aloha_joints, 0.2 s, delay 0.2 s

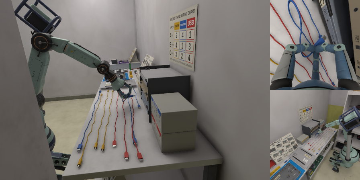R joints -3 4 107 8 23 51, 570 42 78, 54 9 -84, 51 -83 24, 1, tips 0 -8 133, 7 4 130, -6 7 134. Torso joints 48. Base. Camera 536 -974 448, 8 95 -31, 99 -10 -6
[-0.050, 0.066, 1.865, 0.134, 0.404, 0.891, 0.00, 0.000, -0.008, 0.133, 0.007, 0.004, 0.130, -0.006, 0.007, 0.134, 0.048, 0.000, 0.000, 0.000]

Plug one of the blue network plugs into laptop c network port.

[0.016, 0.119, 1.863, 0.077, 0.325, 1.036, 0.00, 0.000, -0.001, 0.128, 0.004, 0.002, 0.128, 0.002, -0.002, 0.127, 0.048, 0.000, 0.000, 0.000]
